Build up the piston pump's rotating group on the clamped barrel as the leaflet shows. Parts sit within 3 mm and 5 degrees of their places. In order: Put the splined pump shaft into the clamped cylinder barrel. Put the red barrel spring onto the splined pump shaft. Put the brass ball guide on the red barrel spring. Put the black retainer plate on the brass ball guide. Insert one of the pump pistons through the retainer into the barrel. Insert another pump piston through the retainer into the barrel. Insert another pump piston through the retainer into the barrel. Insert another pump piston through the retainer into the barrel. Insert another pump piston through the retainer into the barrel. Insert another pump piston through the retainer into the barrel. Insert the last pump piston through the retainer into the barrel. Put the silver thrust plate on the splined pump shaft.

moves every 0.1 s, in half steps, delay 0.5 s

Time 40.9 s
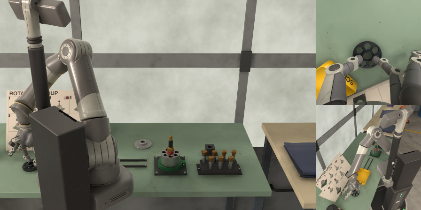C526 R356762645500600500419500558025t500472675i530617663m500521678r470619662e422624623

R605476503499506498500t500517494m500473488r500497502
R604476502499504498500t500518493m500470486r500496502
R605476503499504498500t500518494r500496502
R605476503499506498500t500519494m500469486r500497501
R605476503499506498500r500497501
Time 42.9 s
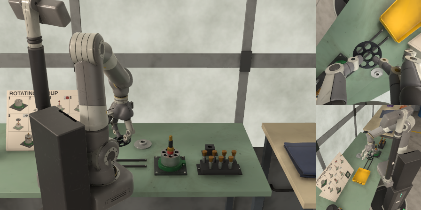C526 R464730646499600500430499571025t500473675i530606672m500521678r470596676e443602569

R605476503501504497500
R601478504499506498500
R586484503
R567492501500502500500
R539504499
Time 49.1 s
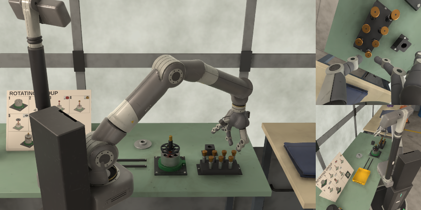C526 R589740646500600500451500587032t500471676i530625657m500527678r470625657e511633599

hold
hold
Rt500505500m500495500
R502502499t500506500
Rm500494500
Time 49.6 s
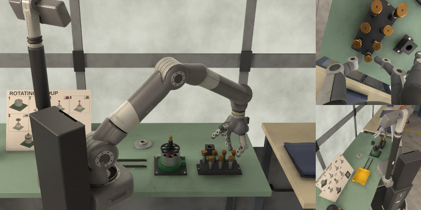C526 R589747646500600500451500587032t500471676i530625657m500527678r470625657e513636600

R500504500t500506500m500494500
Rt500506500m500494500
Rt500501500m500499500
Rt500506497i500497502m500490496r500498502
R500498500t500512495i500493506m500480491r500494505
R500488500t500517492i500493506m500473487r500493506
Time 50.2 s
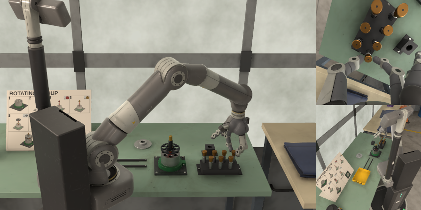C526 R589747646500600500451500587023t500476676i530625657m500522678r470625657e513636600

R500472500i500492506m500474488r500492506
R499448498t500517493i500492506r500492506
R494426499t500516494i500492506m500474489r500492506
R481412495i500492505r500492505
R464410491i500492505r500492505
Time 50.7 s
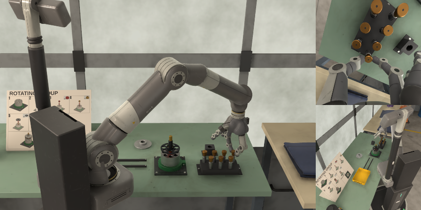C526 R589748646500600500451500587018t500479676i530622659m500520678r470623659e513636600

R441426485i500492505r500492505
R419448479i500492505r500492505
R405470476i500492504r500492504
R400486475501500502500
R400496475i500495502r500496502
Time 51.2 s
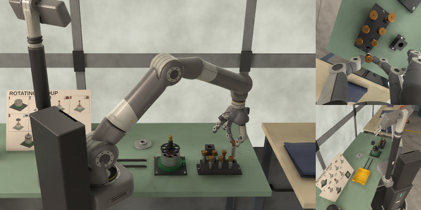C526 R587732646500600500451500587016t500479675i530610668m500519678r470611668e507630597

R402498474i500496502r500496502
R400498475499500503500
R400498475
R400498475499500503500
R399498477
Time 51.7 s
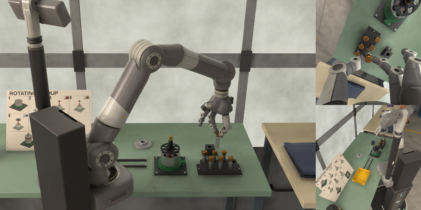C526 R565720641501600501451499587016t500479675i530598675m500519678r470599675e488614589

R400498491500500504500
R405498509
R417498530501500502500
R432498542
R452500537
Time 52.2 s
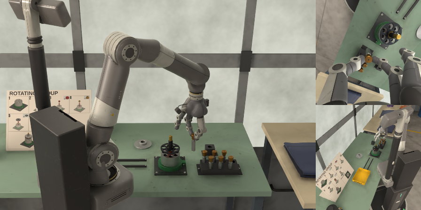C526 R538719634500600502451499587016t500479675i530594677m500519678r470595676e468605580

R472500524
R489500509
R497498502
hold
hold
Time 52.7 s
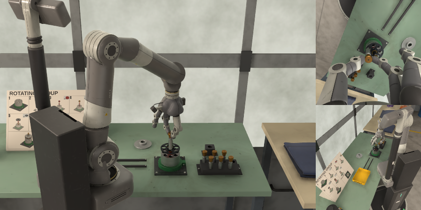C526 R515719637500600503451498587016t500479675i530594677m500519678r470595676e454603574

hold
R502510499
R503522501501500502500
R503534501
R502540499
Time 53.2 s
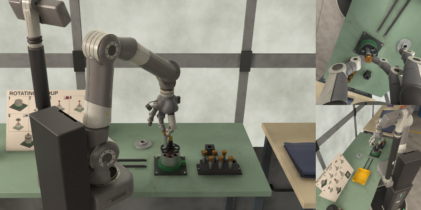C526 R510719641499600502451497587016t500479675i530594677m500519678r470595676e453603574

R500540500
R500538500
R500532500
R500522500
R497514499
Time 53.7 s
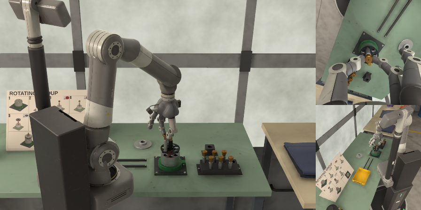C526 R511725641498600503451497587016t500479675i530594677m500519678r470595676e456603576

R500508500
hold
hold
Rt500512496m500480492
R499502498t500504499m500493498
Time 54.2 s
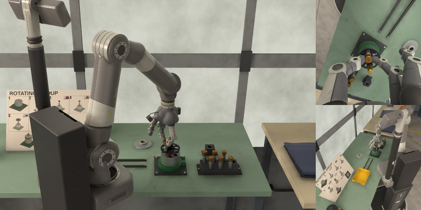C526 R511732641498600503451497587016t500480675i530594677m500519678r470595676e461604579

R499500498t500499500m500501500
R500496500t500498500m500502500
R500488500t500497500m500503500
R498480501497500499500t500497500
R497474499t500497500m500502500
R498476501499500498500t500504500i500530480m500496500r500530480
R498480501498500497500t500504500m500495500
R498484501496500498500
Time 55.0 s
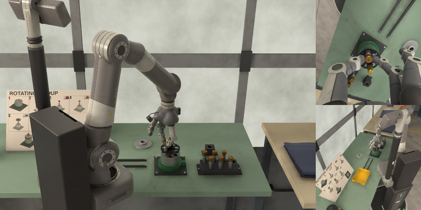C526 R511733641498600503451497587020t500478676i530594677m500522678r470595676e461604579

R498490501t500504500m500495500r500509493
Rt500504500m500495500
Rt500504500m500495500
R499502498t500504500m500495500
Rt500504500i500501500m500495500
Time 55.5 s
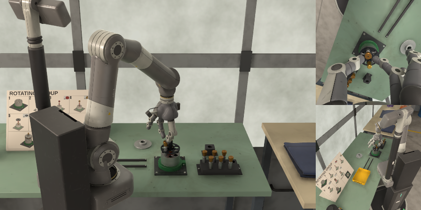C526 R510727642500600501451499587019t500478676i530615664m500521678r470616664e457603577

R500504500t500504500m500495500
R500506500t500504500m500495500
R500508500t500504500m500496500
R500514500t500504500m500497500
R500522500t500502500m500499499
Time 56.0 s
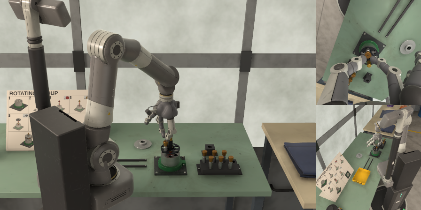C526 R510726642500600500451500587008t500483675i530624657m500514678r470625657e457603577

R500528500t500504498i500499501m500492496r500499501
R499536498t500503499i500495504m500495499r500495504
R499542498t500505497m500491497
R502542499t500506497i500495504m500491497r500495504
R502538499t500507497i500493505m500490496r500493505
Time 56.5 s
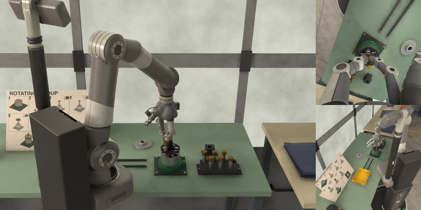C526 R510727642500600500451500587000t500487676i530625657m500509678r470625657e458603578

R499534498t500508497i500492506m500489496r500492506
R499522498i500492506m500488496r500492506
Rt500509496i500493505m500487495r500493505
Rt500510496i500494504m500486495r500494504
Rt500511495m500485494r500495503
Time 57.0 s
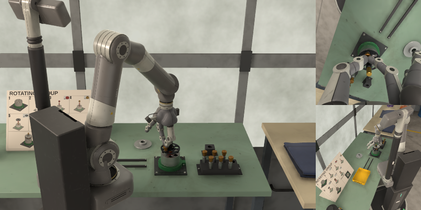C526 R510735642500600500451500587000t500487675i530620661m500506677r470620661e462604581

R501516497t500511496
R501506497t500505497i500503498m500493497r500503498
R501488497t500493500i500511492m500509501r500512492
R502452499t500485501i500515488m500520502r500516489
R503420501t500485501i500514489m500520502r500514489
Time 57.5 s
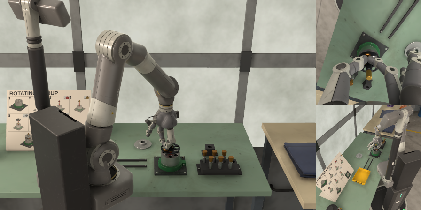C526 R510738642500600500451500587000t500487675i530609669m500505676r470609669e464605582

R515418498500504500500
R536434497500512500500t500494500m500506500
R565468495498520501500r500504496
R587498493498526501500
R601522492500530500500
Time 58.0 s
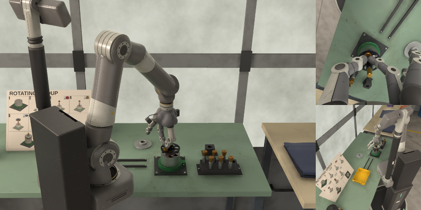C526 R510733642500600500451500587006t500483675i530616664m500512677r470617663e461604580

R604530490500532500500
R606532489499532498500
R607532491501532497500
R605532492502532499500
R604532490502532499500
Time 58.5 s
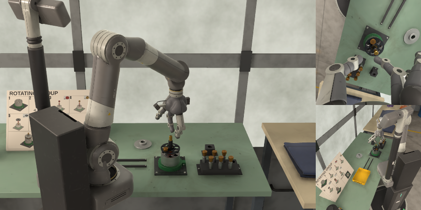C526 R520720641500600500461500592031t500472676i530625657m500526678r470622659e462604579

R605532492501532497500
R605532492501532497500
R601530492501530497500
R591532491501526497500
R564540493501518497500
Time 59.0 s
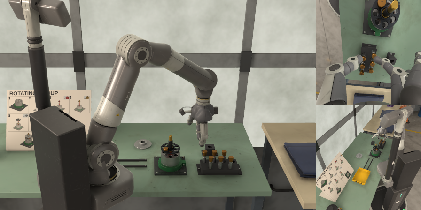C526 R549728638499600500490500600032t500471676i530625657m500526678r470622659e482611588

R536548497501510497500
R514544501501504497500
R504532502
R498518501
R497506499500500500500
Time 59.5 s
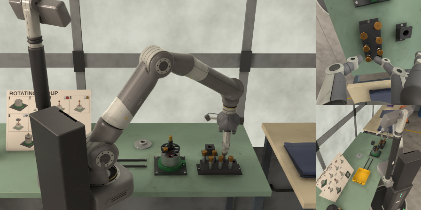C526 R579737635499600500522500598032t500471676i530625657m500526678r470622659e501623594

hold
hold
Rt500504500m500496500r500503497
R500502500t500505500m500495500
Rt500505500
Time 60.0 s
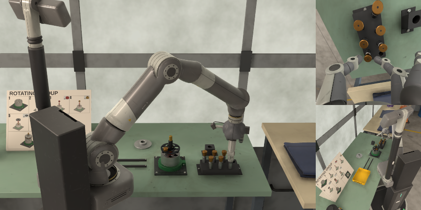C526 R584747634500600500527500596032t500471676i530625657m500526678r470622659e507629596

R500502500t500505500m500495500r500503497
R500502500t500505500m500495500
R500502500t500505500m500495500
Rt500503499i500499501m500495498
R500498500t500509496i500494505m500485494r500500499
R500488500t500515493i500493506m500476489r500497503
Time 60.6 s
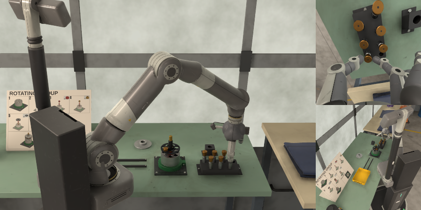C526 R584747634500600500527500596024t500475676i530625657m500522678r470621660e507629596

R500472500t500516493i500492506m500475489r500494505
R500444500t500516494i500492506m500474489r500494505
R498422501i500492506r500493505
R486408504500496500500i500492505r500494504
R466410507500492500500t500516494i500492505r500496503
R439428512501486502500i500492505r500495503
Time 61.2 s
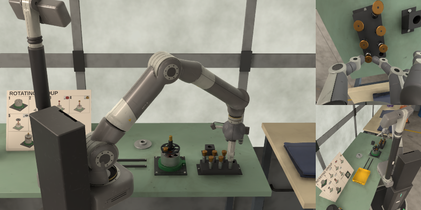C526 R584747634500600500527500596017t500479675i530620660m500519678r470618663e507629596

R416454516501480502500i500492505
R405478521501478502500i500492505r500498501
R399492522501476502500i500491504r500497501
R396498522501476502500r500496502
R396498522500476500500
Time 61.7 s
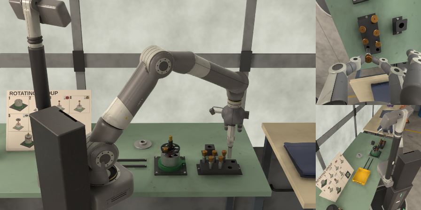C526 R580726635501600500524499597016t500479675i530609669m500519678r470609669e498621593

R394496523501474502500i500498501r500495503
R397496523501476502500
R407496520501478502500
R419496517501480502500
R439498512501486502500
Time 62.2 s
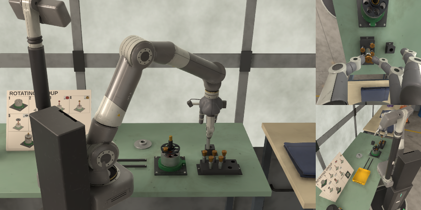C526 R555720641500600502503498600016t500479675i530596675m500519678r470603672e481611587

R463498509501492502500
R486498504
R497500499
hold
hold
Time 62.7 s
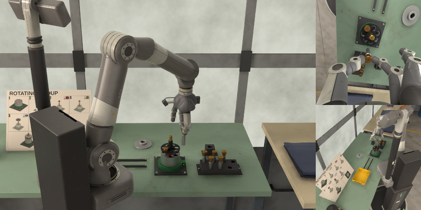C526 R528719647500600503481497598016t500479675i530594676m500519678r470599675e466605582

hold
R500510500
R500520500499498503500
R500532500
R500540500
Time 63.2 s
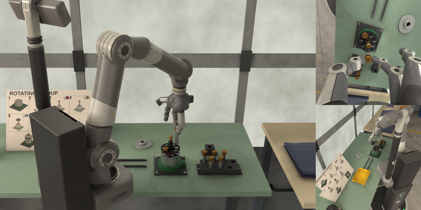C526 R523719648499600503477497597016t500479675i530594676m500519678r470598675e464605581

R500540500
R500536500
R500530500
R499522498
R499514498
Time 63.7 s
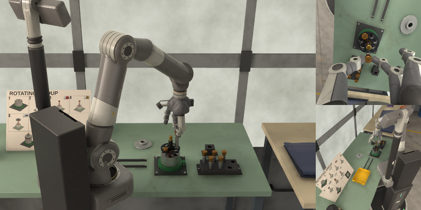C526 R523725648498600503477497597016t500479675i530594676m500519678r470598675e466605583

hold
hold
hold
Rt500512496m500480492
R499502498t500504499m500493498
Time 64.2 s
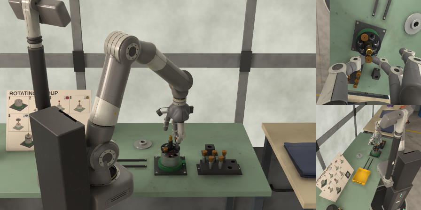C526 R523732648498600503477496597016t500479675i530594676m500519678r470598675e470607586

R499500498t500499500m500501500
R499498498t500498500m500502500
R500490500t500497500m500503500
R500482500499500498500t500497500
R498476501t500497500m500502500
R498476501497500499500t500504500i500530481m500496500r500526482
R499478503496500498500m500495500
R499484503496500498500i500525483
R498492501t500504500m500495500r500508493
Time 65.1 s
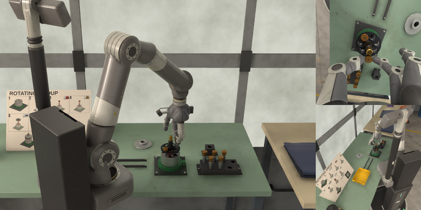C526 R523732648498600503477497597022t500477676i530594676m500522678r470598675e470607585

R500496500t500504500m500495500
Rt500504500m500495500
R500502500t500504500m500495500
Rt500504500m500495500
R500504500t500504500m500495500
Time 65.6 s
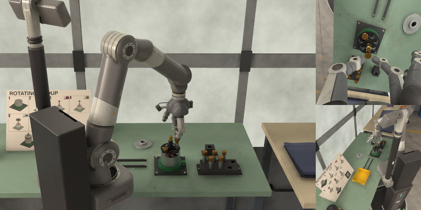C526 R523726648500600501477499597016t500479676i530622660m500519678r470622659e467606584

R500504500t500504500m500495500
R500508500t500504500m500496500
R500514500t500504500m500497500
R500522500t500501500m500496499
R500528500t500507497i500496503m500488494r500499500
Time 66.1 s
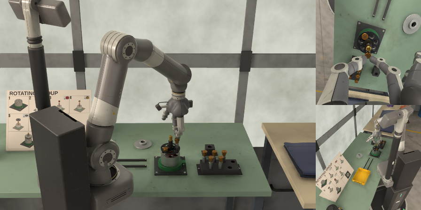C526 R523726648500600500477500597005t500484676i530624657m500512678r470623659e467606584

R499538498t500503498i500493506m500495498r500494505
R499544498t500505498i500493506m500492497r500496503
R501544497t500506498i500493506m500492498
R501540497i500494504m500491497r500502498
R499536498t500507497i500496503m500490496r500503498
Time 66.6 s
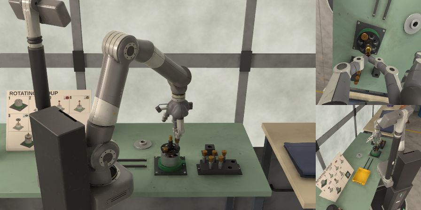C526 R523728648500600500476500597000t500488676i530624657m500508678r470623659e468606585

R499524498t500508497i500497502m500489496
Rt500509496i500496503m500488495r500503498
Rt500510496m500487495r500501499
Rt500511496i500496502m500486495
R501516497m500486495r500499500
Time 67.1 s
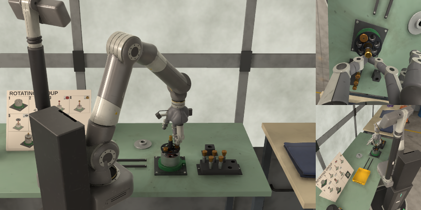C526 R523736648500600501476499597000t500488676i530616664m500506677r470614666e472608588

R501506497t500505497i500503498m500494497r500502498
R501494497t500493499i500511492m500509500r500507495
R508476498t500485500i500514490m500519501r500510492
R521460499499498498500t500484501i500512490m500519502
R546474498m500514502
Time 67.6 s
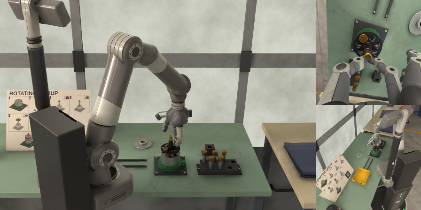C526 R523738649500600501476499597000t500487676i530609669m500506676r470615665e472608589

R569496498500496500500
R588510498500494500500
R598512499500494500500
R602514498500494500500i500501500
R604516497500496500500
